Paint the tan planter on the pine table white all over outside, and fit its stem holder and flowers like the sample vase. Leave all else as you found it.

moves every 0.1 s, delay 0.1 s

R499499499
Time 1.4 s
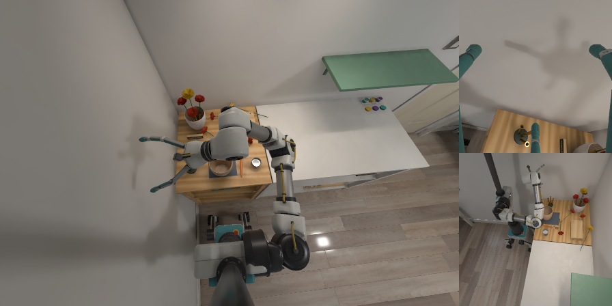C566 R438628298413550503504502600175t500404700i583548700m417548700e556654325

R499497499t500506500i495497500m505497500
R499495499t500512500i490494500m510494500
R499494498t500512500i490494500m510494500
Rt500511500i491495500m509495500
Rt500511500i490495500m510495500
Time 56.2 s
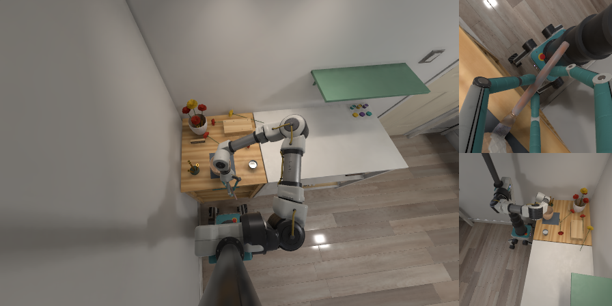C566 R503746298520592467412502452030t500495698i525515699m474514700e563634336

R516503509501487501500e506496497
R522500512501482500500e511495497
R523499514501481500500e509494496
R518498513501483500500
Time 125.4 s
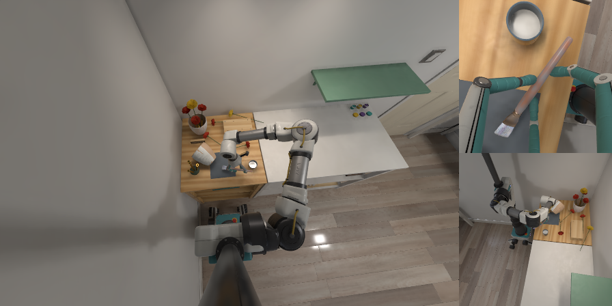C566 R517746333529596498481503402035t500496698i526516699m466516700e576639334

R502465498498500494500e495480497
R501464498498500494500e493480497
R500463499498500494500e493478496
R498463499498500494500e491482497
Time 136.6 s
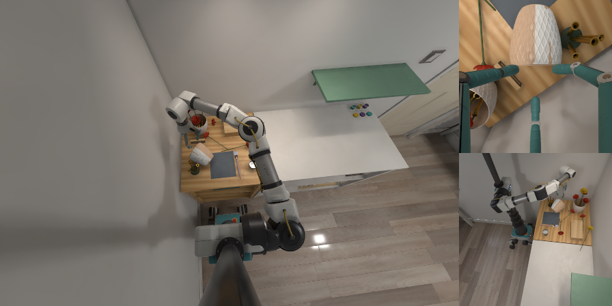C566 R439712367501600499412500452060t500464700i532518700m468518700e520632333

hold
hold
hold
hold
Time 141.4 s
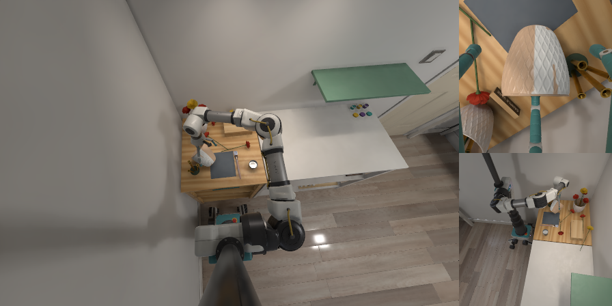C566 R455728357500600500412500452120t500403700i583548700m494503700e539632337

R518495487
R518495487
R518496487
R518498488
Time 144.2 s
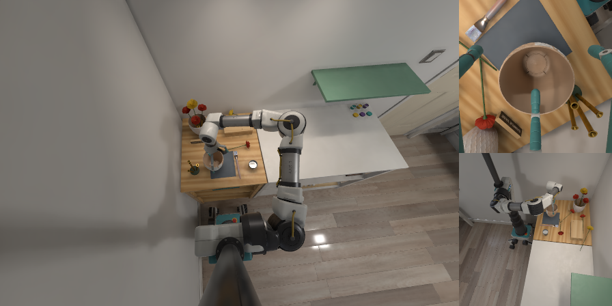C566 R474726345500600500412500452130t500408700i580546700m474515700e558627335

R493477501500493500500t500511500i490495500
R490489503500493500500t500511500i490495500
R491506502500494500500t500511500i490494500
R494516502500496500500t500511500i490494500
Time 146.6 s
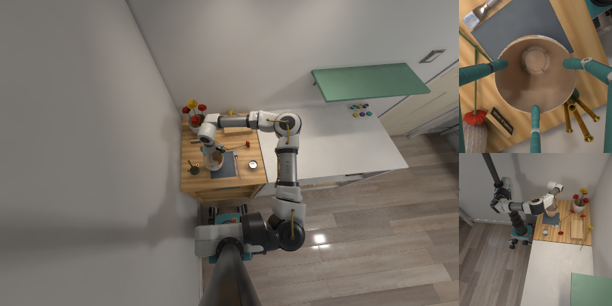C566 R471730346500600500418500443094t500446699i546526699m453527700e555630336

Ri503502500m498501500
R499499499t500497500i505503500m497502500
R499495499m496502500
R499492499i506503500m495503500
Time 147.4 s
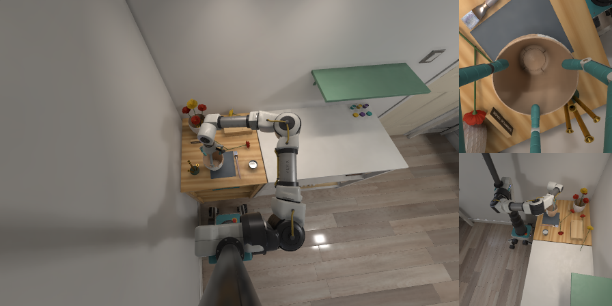C566 R471730346500600500418500443093t500447699i546526699m455526699e555630336

hold
Rm493504500
R501499498t500494500i508504500
R507499495500501499500m492505500
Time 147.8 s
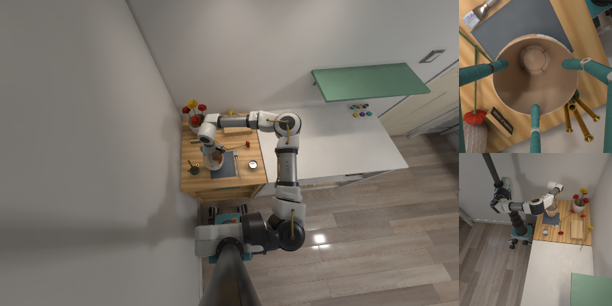C566 R471730346500600500418500443093t500447699i546526699m455526699e555630336

R514499490500503500500i509505500e514495497
R523499485500505500500t500493500
R528499482500506500500m491505500
R527499483500505500500i510505500m491506500
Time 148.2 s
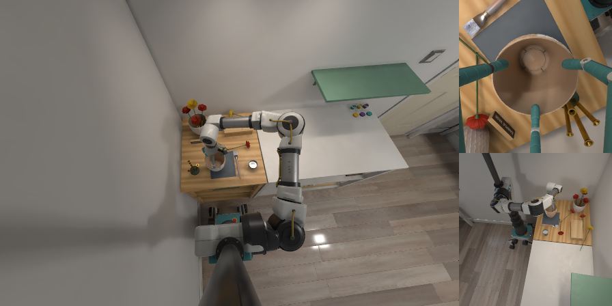C566 R475730344500600500416500446093t500447699i546526699m455526699e559629335

R522499486500504499500t500492500i510506500m490506500
R513503490i511506500
R505507495m489507500
Rt500492500
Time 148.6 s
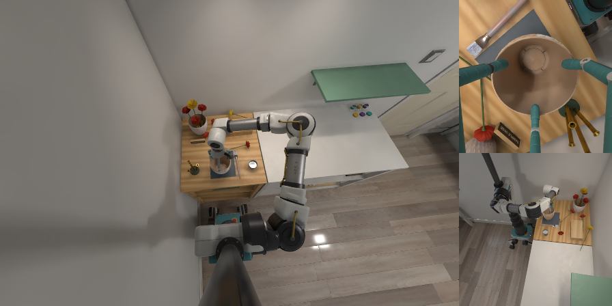C566 R483730339500600500413500450093t500446700i545526700m454526700e566627334

R499503499i512507499
Rt500491500m488508499
Ri513508499
Rm487509499
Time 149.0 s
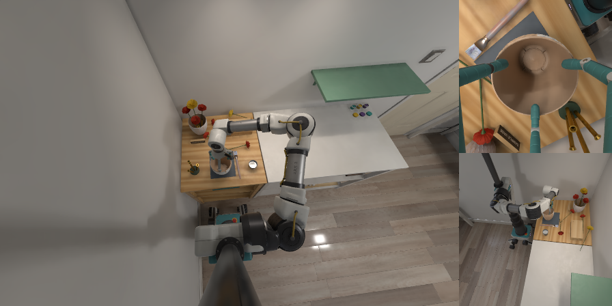C565 R484731339500600500413500450093t500446700i545526700m454526700e566628334

Rt500498500i503502500m497503500
Rt500507500i494497500m506497500
Rt500511500i490494500m510495500
Rt500512500i490494500m510494500
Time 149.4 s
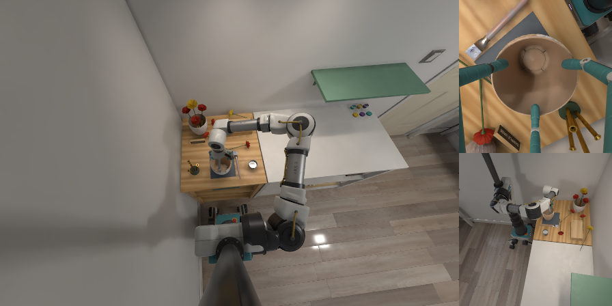C565 R484731339500600500413500450091t500447700i545526700m455526700e567628334

Rt500512500i490494500m510494500
Rt500507500i496498500m504498500
Rt500514497i482490496m518490496
Rt500502500i498499500m502499500
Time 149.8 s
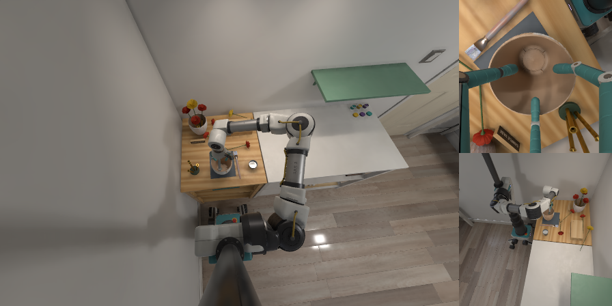C566 R484732339501600500413500450061t500463700i532518700m468519700e566628334

Rt500502500i498499500m502499500
Rt500499501i504502502m496502502
hold
hold
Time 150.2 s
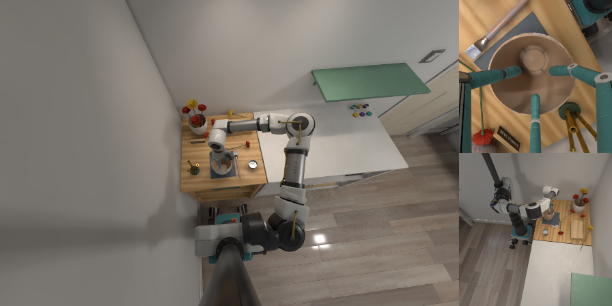C566 R484732339501600500413500450050t500469699i527515699m473516699e566628334

hold
R499498499
R499494499
R499484499500501500500
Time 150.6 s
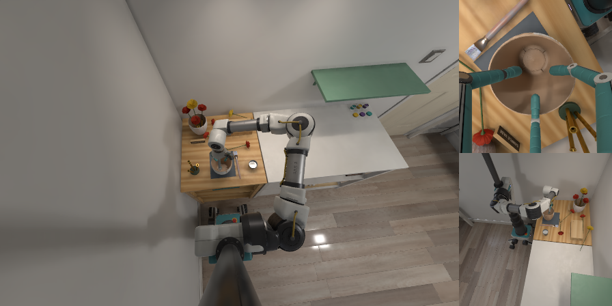C566 R484732339501600500413500450050t500469699i527516700m473516700e566628334

R499473499
R499461499500503500500
R502455499500505499500
R514459499500507499500
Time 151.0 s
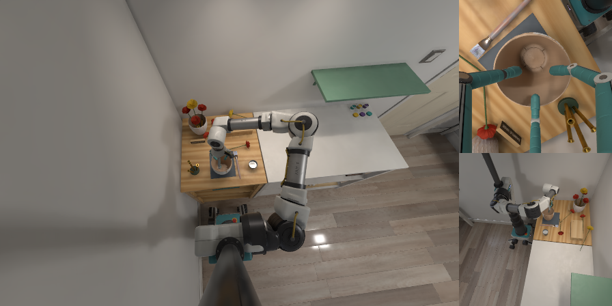C566 R484724339500600500413500451050t500469699i527516700m473516700e568624332

R529469500500507499500
R549483501500509498500e546491481
R562495501500511498500e555497477
R562513501500512498500
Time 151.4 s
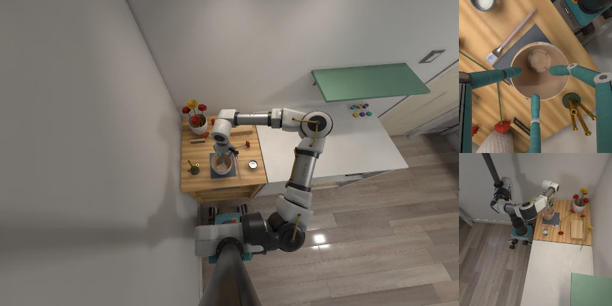C566 R493713339501600500409501459050t500469699i527516700m473516700e577619328

R553531501500512498500
R534551501500512497500
R518564501500512497500
R505569499500511497500
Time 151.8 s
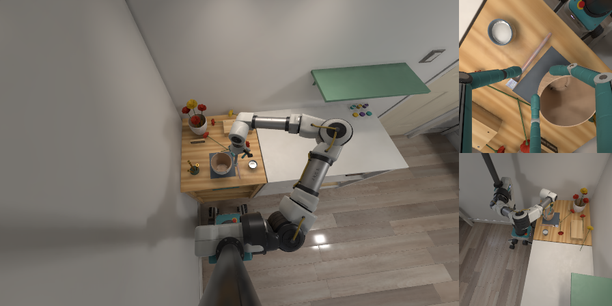C565 R511721340503600500404503473050t500469699i527516700m473516700e591623323

R500565499500509498500e487528516
R498552498
R499538499500503500500
R499521499
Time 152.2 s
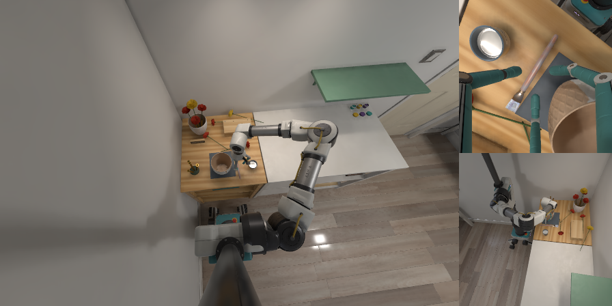C566 R513744340506600498401506484050t500469699i527516700m473516700e587632328

R500509499
R499501499501500500500
hold
hold
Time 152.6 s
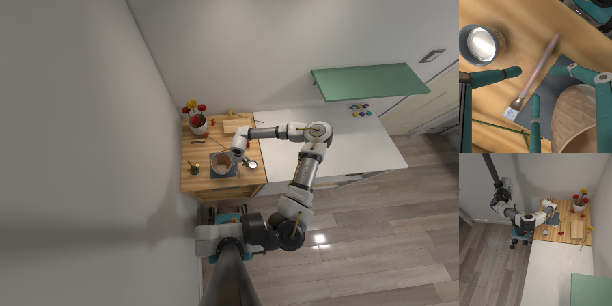C566 R513750340506600498401505485050t500469699i527516700m473516700e586635329

R500509499500500502500
R500520499499500504500
R501528499499499504500
R500527499500499504500
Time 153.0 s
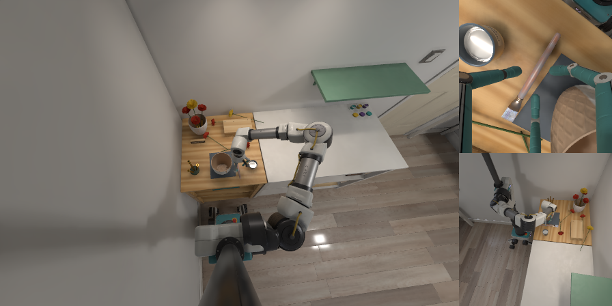C565 R513752340504600498401504485050t500469699i527516700m473516700e588637329

R500522499
R499516499
hold
hold
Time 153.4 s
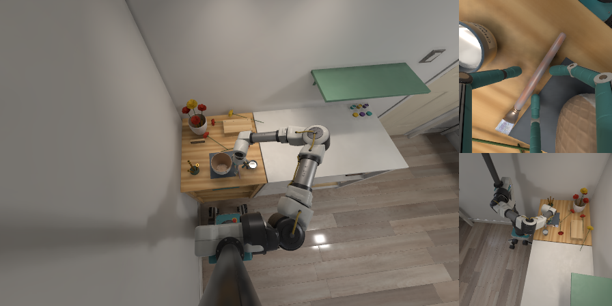C566 R513761340500600498401500484050t500469699i527516700m473516700e588643330

R499500499
hold
hold
Rt500510502i498499500m502499500
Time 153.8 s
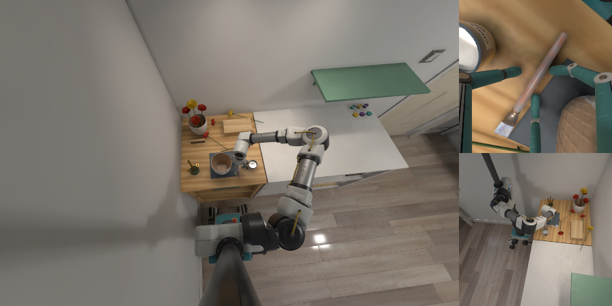C566 R513762340500600498401500484050t500469699i527516700m473516700e588644330

Rt500511501m504498500
Rt500513500i498499500m504498500
Rt500515498m501499500
Rt500515498m499500500
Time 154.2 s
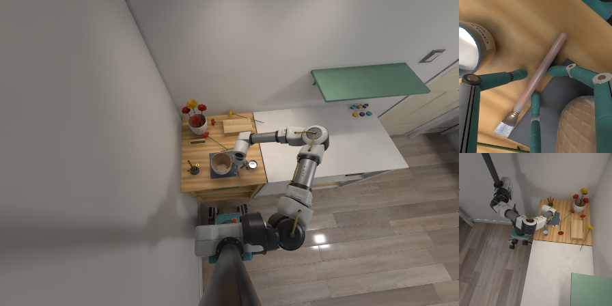C566 R513762340500600498401500484038t500481700i526515700m476514700e588644330

Rt500514498m499501500
Rt500513497m499501500
Rt500516495i500497499m498499499
Rt500518493i500494499m498497499
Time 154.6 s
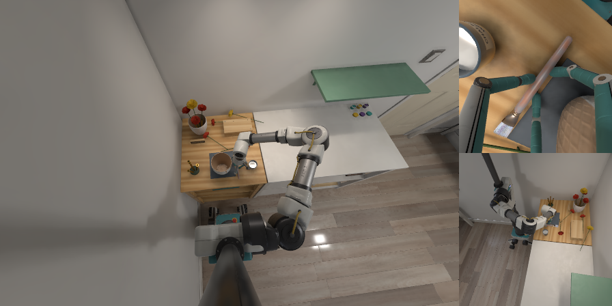C566 R513762340500600498401500484031t500495699i525517700m475516700e588644330

Rt500519492i500490499m498494500
Rt500519491i500486498m498491500
Ri500482498m498488501
hold
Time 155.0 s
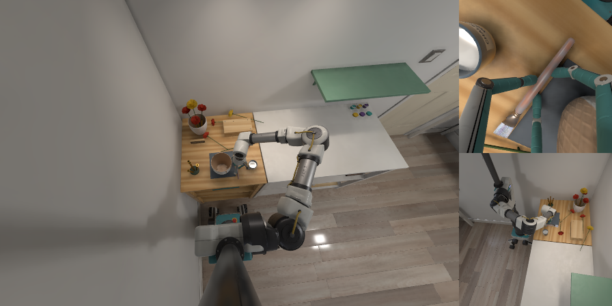C566 R513762340500600498401500484030t500498698i525519700m475517699e588644330

R498497499
R499490498
R501479497498500499500
R508462491492501499500
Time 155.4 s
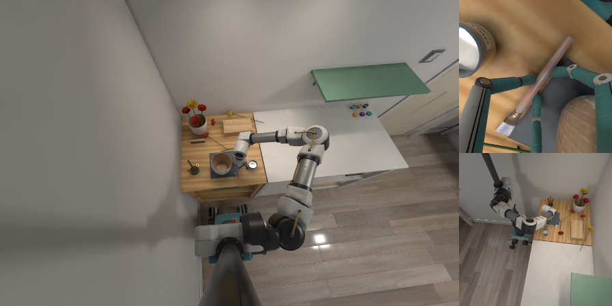C566 R513761340500600498401500484030t500496699i525516699m475517701e588643330

R515448484484501499500e524484484
R523441479475501498500
R527440478468501498500
R529443480463502497500
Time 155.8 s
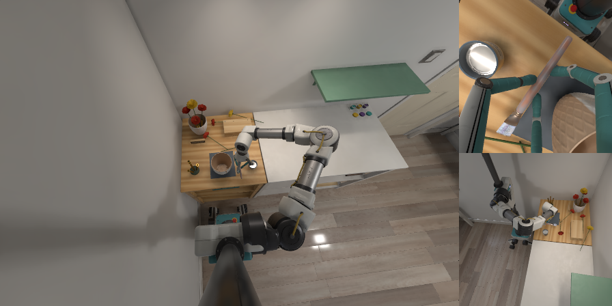C566 R518747335502599483401499485030t500496699i526516699m475517701e595638326

R531446483460502497500
R532450487459502496500
R533455489459501496500
R533464489463501496500
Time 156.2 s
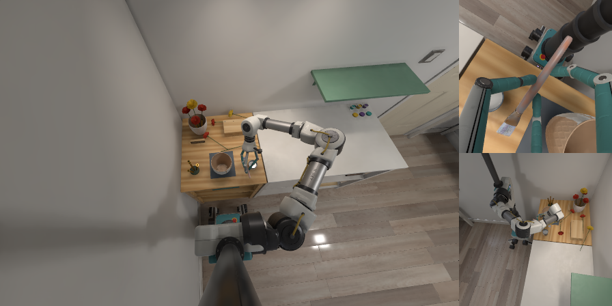C566 R529727326504582442401496489030t500496699i526516699m475517701e598640324

R531475489469501497500
R523489493479500497500
R514501497488500498500
R506505499
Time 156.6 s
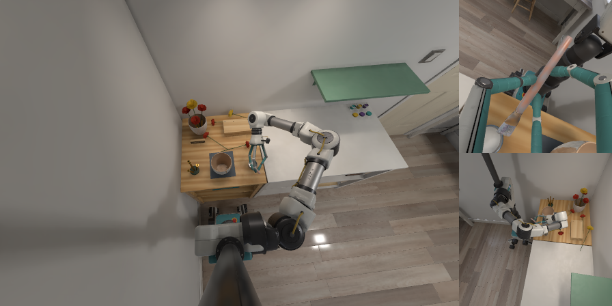C566 R539715322505554416400496491030t500496699i526516700m475517701e598645325

hold
hold
R499499499
hold
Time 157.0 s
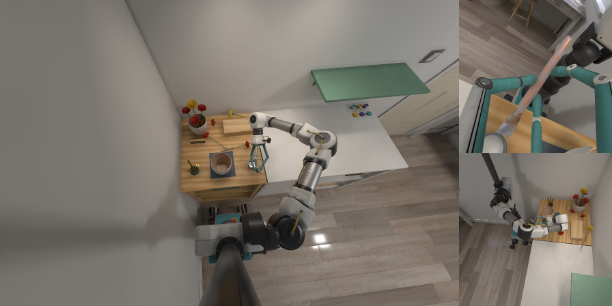C566 R541716321505550414400496492030t500496699i526516700m475517701e597647325

R498500500
R498506503500502499500
R498514507501505498500
R498523512501506498500
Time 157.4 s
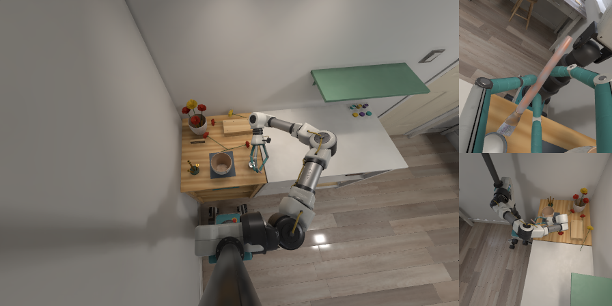C566 R541717322505550414400497492030t500496699i526516699m475517701e596648326

R497528515501506498500
R497527515
R498523512e487511508
Re492506505
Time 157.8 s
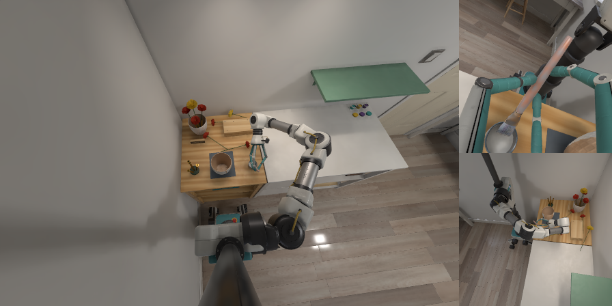C566 R540726327501550414400499499030t500496699i526516700m475517701e594652327

R499501499501500500500
R498489492
R496480486502499500500
R490474478505496501500
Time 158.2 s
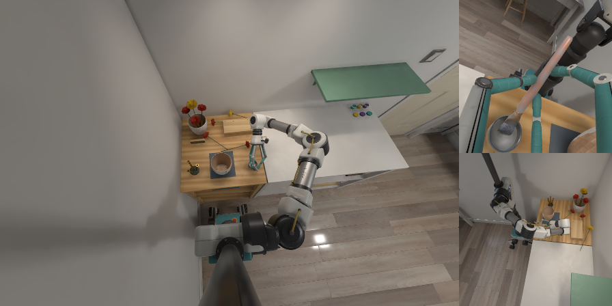C566 R540727327501551414400499499030t500496699i526516700m475517701e593652328

R483471470508492503500
R474471461512488504500
R466473456515484505500
R460475454517480505500
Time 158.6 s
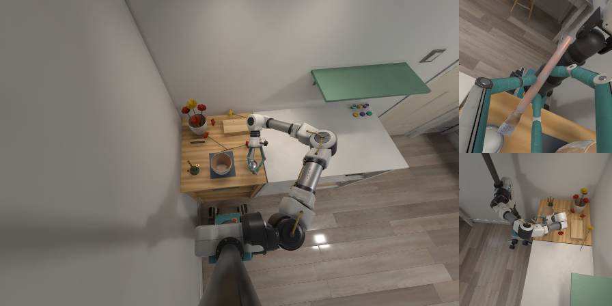C566 R536719319506558419400497491030t500496699i526516700m475517701e596645325

R456478455518478505500
R457482460517478504500e468470510
R459485466515480503500e463471511
R463487474511484502500
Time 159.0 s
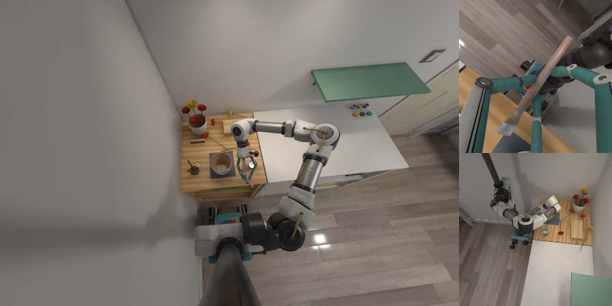C566 R523713305521574436406496465030t500496699i526516700m475517701e590634327

R467490481508488502500
R474496490505493501500
R481502498503496501500
R489504501
